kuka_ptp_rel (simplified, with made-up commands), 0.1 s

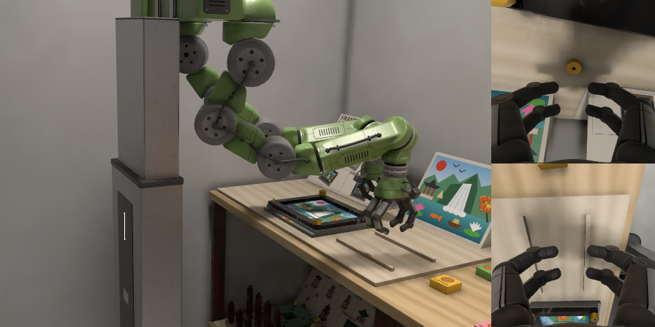R joints 26 -28 77 60 127 139 -79, 417 -360 94, 0 0 -100, -100 0 0, 38, tips 19 -27 131, 18 27 131, -18 26 130, -18 -26 130. L joints -29 37 6 58 136 100 96, 654 -53 65, 37 5 -93, -14 99 0, 38, tips 19 27 131, 18 -27 131, -18 -26 130, -18 27 130. Torso joints 708. Base. Camera -560 -1414 581, 45 86 -22, 89 -46 3

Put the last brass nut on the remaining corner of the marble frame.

R: GRIP(38.3)
L: PTP_REL {A1 0.00, A2 0.14, A3 -0.44, A4 -0.43, A5 0.40, A6 -0.94, A7 0.58}
L: GRIP(38.2)
